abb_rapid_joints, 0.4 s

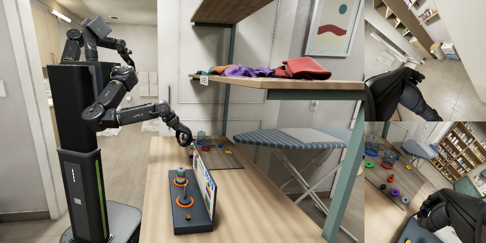R joints -56 -4 87 121 58 -65 0, -33 -573 162, 0 0 -100, 43 -90 0, 14, tips 13 27 104, 20 53 105, 4 53 105, -8 34 48, -18 34 43. L joints 146 23 -116 107 103 -68 77, 473 33 493, 0 0 -100, -100 0 0, 81, tips 13 10 103, 18 -89 104, 3 -90 105, -11 -90 102, -24 -88 86. Torso joints 803. Base. Camera -781 -802 493, 92 29 -27, 31 -95 2
T_ROB_R: MoveAbsJ [-56.2,-3.9,86.7,121.5,58.2,-65.3,-0.5], vmax, fine, tool0;
T_ROB_R: g_MoveTo 13.7;
T_ROB_R: Set_thumb [12.8,26.7,103.9];
T_ROB_R: Set_index [19.8,52.9,104.6];
T_ROB_R: Set_middle [4.3,53.2,104.6];
T_ROB_R: Set_ring [-8.1,34.3,47.9];
T_ROB_R: Set_little [-18.0,34.3,43.2];
T_ROB_L: MoveAbsJ [146.2,22.8,-116.1,106.7,102.8,-68.1,77.4], vmax, fine, tool0;
T_ROB_L: g_MoveTo 80.6;
T_ROB_L: Set_thumb [12.7,10.3,103.3];
T_ROB_L: Set_index [17.7,-89.0,104.3];
T_ROB_L: Set_middle [3.3,-89.5,105.2];
T_ROB_L: Set_ring [-10.5,-90.1,102.1];
T_ROB_L: Set_little [-23.7,-87.9,85.7];
Set_torso [803.1];
Set_base [0.0,0.0,0.0];

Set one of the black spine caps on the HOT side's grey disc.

T_ROB_R: MoveAbsJ [-50.1,-4.1,101.6,107.0,63.1,-71.1,-16.6], vmax, fine, tool0;
T_ROB_R: g_MoveTo 0.0;
T_ROB_R: Set_thumb [12.8,42.7,98.9];
T_ROB_R: Set_index [18.5,45.2,102.1];
T_ROB_R: Set_middle [4.4,44.8,101.1];
T_ROB_R: Set_ring [-8.1,34.4,47.7];
T_ROB_R: Set_little [-18.0,35.3,42.2];
Set_base [-0.2,0.0,0.0];
